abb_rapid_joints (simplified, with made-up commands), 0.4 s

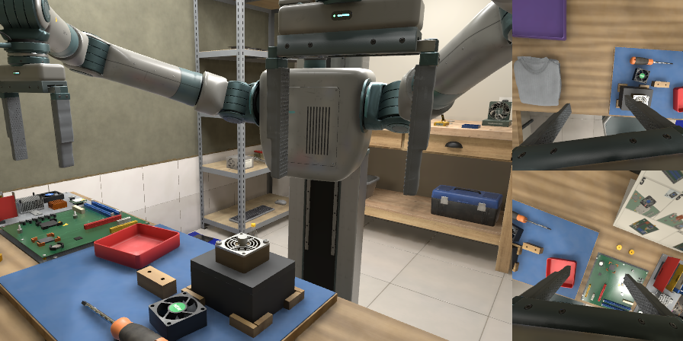R joints 115 44 -102 86 -73 97 -139, 652 -320 208, 0 0 -100, 0 -100 0, 128. L joints 118 32 -105 74 112 -97 40, 690 254 250, 0 0 -100, 0 -100 0, 128. Torso joints 573. Base. Camera 1067 353 340, -86 -46 -23, -47 88 0
T_ROB_R: MoveAbsJ [114.5,44.0,-101.6,85.6,-73.1,96.9,-139.2], v10, fine, tool0;
T_ROB_R: g_MoveTo 128.0;
T_ROB_L: MoveAbsJ [117.9,32.4,-104.8,73.8,112.1,-97.2,39.7], v10, fine, tool0;
T_ROB_L: g_MoveTo 128.0;
Set_torso [572.9];
Set_base [0.0,0.0,0.0];

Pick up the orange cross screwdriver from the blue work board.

T_ROB_R: MoveAbsJ [114.7,44.2,-101.5,85.9,-73.1,97.0,-139.0], v150, fine, tool0;
T_ROB_L: MoveAbsJ [118.1,32.6,-104.8,74.2,112.1,-97.2,40.0], v300, fine, tool0;
Set_base [65.6,38.5,-4.3];
